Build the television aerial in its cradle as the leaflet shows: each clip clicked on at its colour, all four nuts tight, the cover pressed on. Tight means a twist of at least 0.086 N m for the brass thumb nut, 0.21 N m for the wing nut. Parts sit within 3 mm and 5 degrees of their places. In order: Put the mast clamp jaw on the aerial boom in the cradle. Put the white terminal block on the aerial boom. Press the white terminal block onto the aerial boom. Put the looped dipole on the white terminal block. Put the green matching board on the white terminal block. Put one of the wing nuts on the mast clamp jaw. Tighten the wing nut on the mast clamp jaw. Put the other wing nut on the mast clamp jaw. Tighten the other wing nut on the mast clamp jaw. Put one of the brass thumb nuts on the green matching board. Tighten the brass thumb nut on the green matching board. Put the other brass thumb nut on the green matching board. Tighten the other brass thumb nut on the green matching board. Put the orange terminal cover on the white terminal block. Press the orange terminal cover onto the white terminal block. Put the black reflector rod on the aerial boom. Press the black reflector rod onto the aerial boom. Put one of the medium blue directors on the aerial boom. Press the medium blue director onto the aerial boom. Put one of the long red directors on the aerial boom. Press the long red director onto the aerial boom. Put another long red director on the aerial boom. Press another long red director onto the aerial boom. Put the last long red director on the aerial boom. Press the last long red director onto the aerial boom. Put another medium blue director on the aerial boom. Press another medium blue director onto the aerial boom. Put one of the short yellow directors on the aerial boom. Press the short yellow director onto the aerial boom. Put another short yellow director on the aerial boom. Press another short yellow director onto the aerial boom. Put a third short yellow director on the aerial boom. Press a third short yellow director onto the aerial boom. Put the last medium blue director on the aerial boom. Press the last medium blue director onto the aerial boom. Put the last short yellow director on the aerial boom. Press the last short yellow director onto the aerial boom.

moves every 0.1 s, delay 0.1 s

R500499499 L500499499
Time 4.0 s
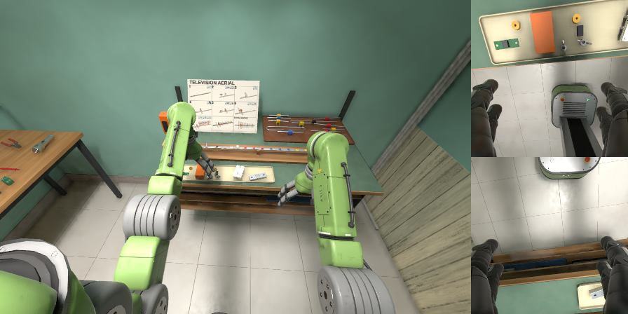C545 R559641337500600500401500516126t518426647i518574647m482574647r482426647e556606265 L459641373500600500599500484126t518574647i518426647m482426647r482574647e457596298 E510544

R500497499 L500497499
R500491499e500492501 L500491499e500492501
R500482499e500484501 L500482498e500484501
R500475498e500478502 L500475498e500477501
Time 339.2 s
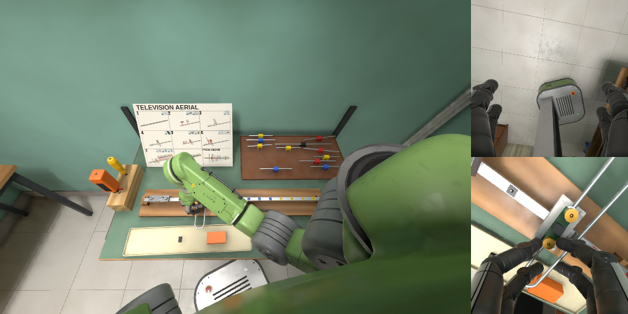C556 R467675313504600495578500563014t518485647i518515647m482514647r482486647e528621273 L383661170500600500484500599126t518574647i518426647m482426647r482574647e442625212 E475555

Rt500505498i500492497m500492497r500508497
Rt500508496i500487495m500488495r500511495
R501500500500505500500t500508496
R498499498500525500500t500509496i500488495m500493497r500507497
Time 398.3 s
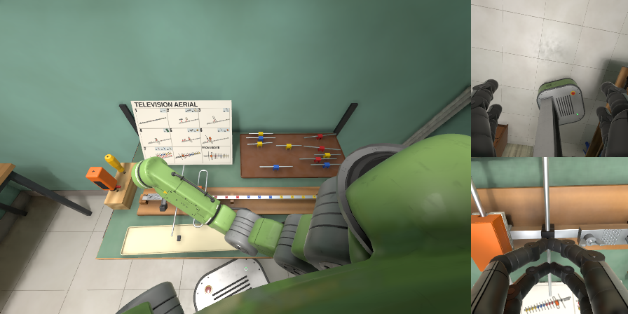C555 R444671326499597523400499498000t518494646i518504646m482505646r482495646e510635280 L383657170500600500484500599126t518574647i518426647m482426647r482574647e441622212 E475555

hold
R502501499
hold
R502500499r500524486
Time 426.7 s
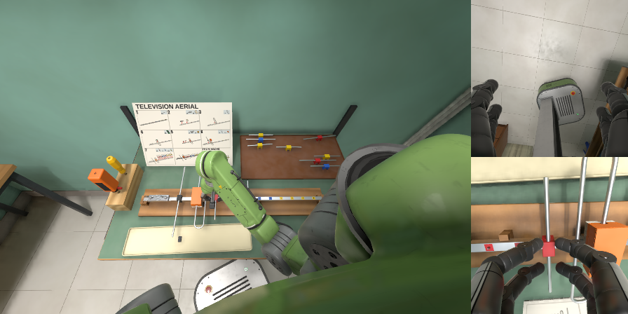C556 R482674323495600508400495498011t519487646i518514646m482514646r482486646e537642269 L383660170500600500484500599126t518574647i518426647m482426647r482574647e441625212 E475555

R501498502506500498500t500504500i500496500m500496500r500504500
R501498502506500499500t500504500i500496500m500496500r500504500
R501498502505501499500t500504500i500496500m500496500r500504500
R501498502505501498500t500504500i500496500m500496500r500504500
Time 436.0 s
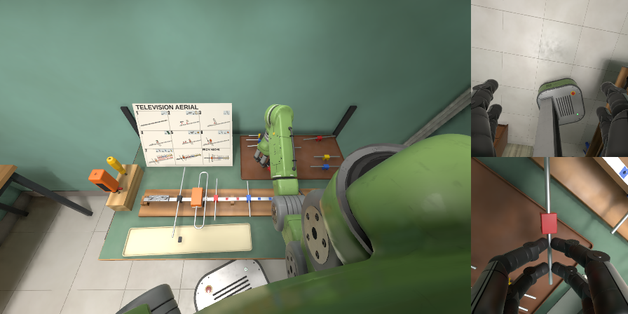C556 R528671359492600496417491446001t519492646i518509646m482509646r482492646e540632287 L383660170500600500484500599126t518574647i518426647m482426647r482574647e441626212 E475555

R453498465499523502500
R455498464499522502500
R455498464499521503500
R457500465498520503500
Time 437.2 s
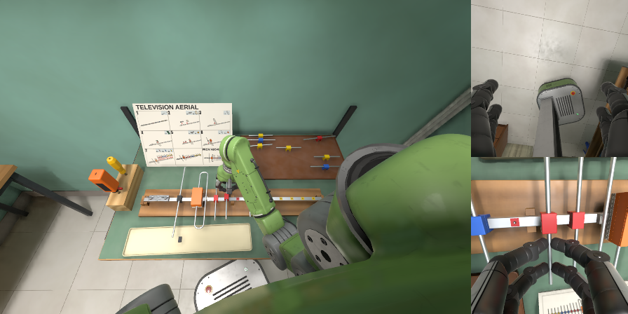C556 R494674333486599500401486499001t519492646i518509646m482509646r482492646e538643272 L383660170500600500484500599126t518574647i518426647m482426647r482574647e441626212 E475555

hold
hold
R501501500
R502501500
hold
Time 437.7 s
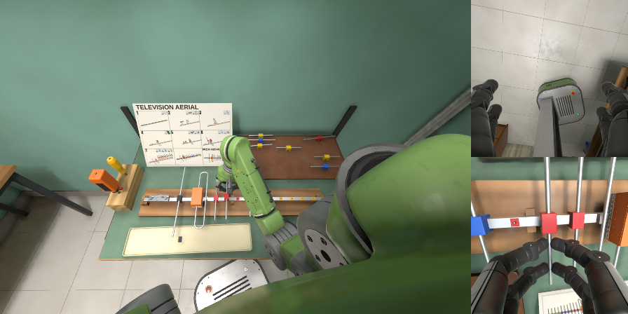C556 R494674333486599500401486499001t519492646i518509646m482509646r482492646e538643272 L383660170500600500484500599126t518574647i518426647m482426647r482574647e441626212 E475555

hold
hold
R501501500
R500502501
R500504501
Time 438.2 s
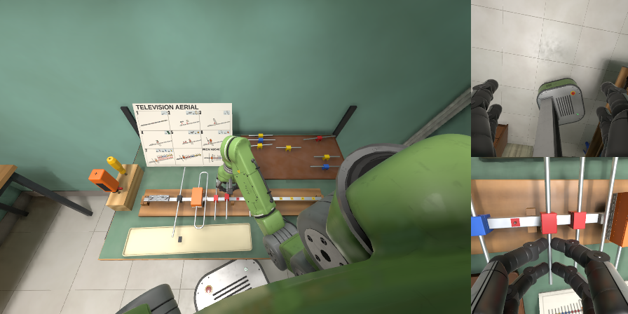C556 R494675333486599500401486499001t519492646i518509646m482509646r482492646e538644272 L383660170500600500484500599126t518574647i518426647m482426647r482574647e441626212 E475555

R501504501
R501504500
R501503500
R500502499
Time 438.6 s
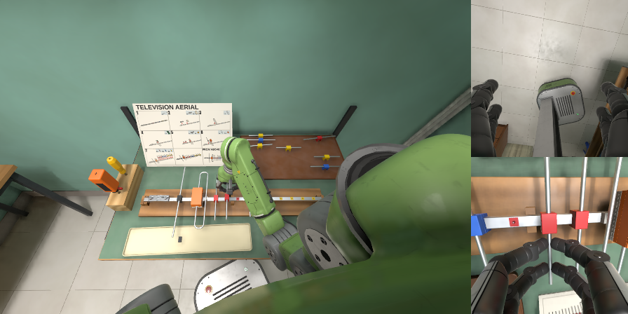C556 R494676333486599500401486499001t519492646i518509646m482509646r482492646e538644272 L383660170500600500484500599126t518574647i518426647m482426647r482574647e441626212 E475555

R501502499
R501503500
R501504500
R501505500
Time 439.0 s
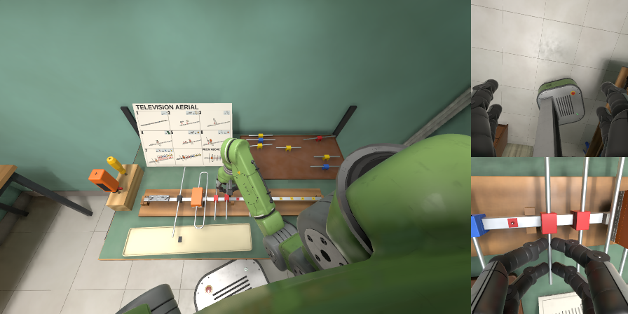C556 R494678333486599500401486499001t519492646i518509646m482509646r482492646e538645272 L383660170500600500484500599126t518574647i518426647m482426647r482574647e441626212 E475555

R501504500
R501503499
hold
hold
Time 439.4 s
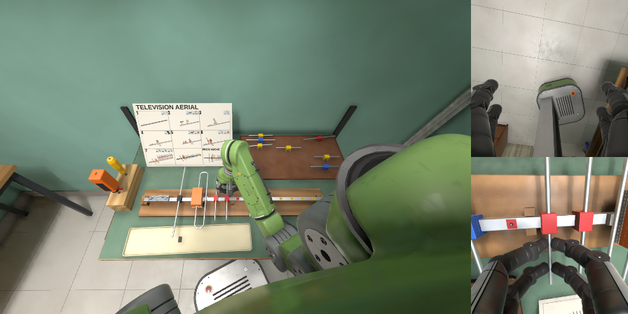C556 R494679333486599500401486499001t519492646i518509646m482509646r482492646e538645271 L383660170500600500484500599126t518574647i518426647m482426647r482574647e441626212 E475555

Rt500508497i500488494m500487494r500511495
Rt500503499i500496498m500496498r500504498
Rt500499500i500501500m500501500r500499500
Rt500499500i500501500r500499500
Rt500498500i500502500m500502500r500499500
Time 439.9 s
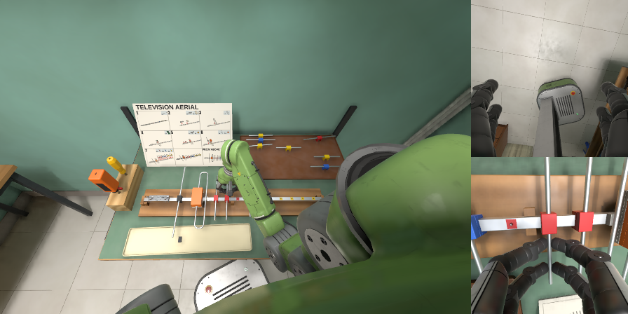C556 R494679333486599500401486499004t519490646i518511646m482511646r482490647e538645271 L383660170500600500484500599126t518574647i518426647m482426647r482574647e441626212 E475555

R501500500t500498500i500502500m500502500r500498500
Rt500495500i500504500m500505500r500495500
Ri500504500m500504500
Rr500496500
hold
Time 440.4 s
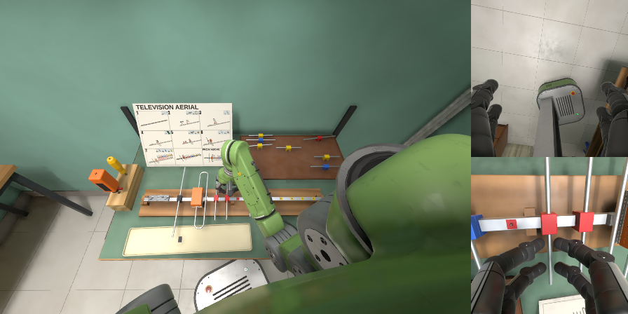C556 R494679333486599500401486499013t519486646i518514646m482515646r482486647e538645271 L383660170500600500484500599126t518574647i518426647m482426647r482574647e441626212 E475555

hold
R501496500
R501492500
R501491499
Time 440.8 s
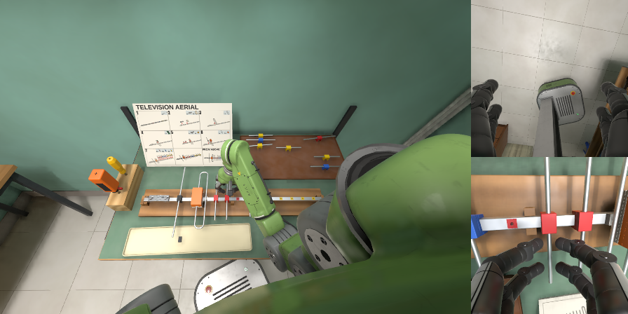C556 R494678333486599500401486499014t519485646i518515646m482515646r482485647e538645272 L383660170500600500484500599126t518574647i518426647m482426647r482574647e441626212 E475555

R501492499
R500495500
hold
R501499500
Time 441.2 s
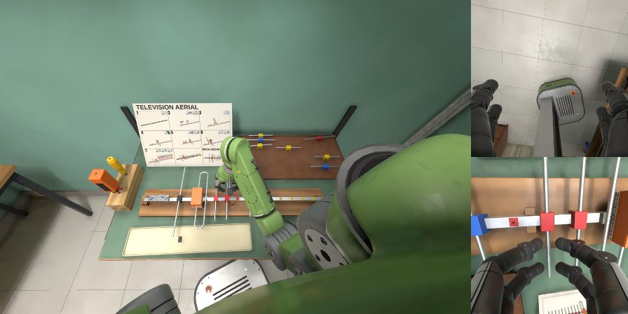C556 R493676333486599500401486499014t519485646i518515646m482515646r482485647e538644272 L383660170500600500484500599126t518574647i518426647m482426647r482574647e441626212 E475555

hold
hold
R501500499t500502500i500498500m500498500r500503500
R501500497502500499500t500505500i500496500m500495500r500505500
R500499495504500498500i500496500
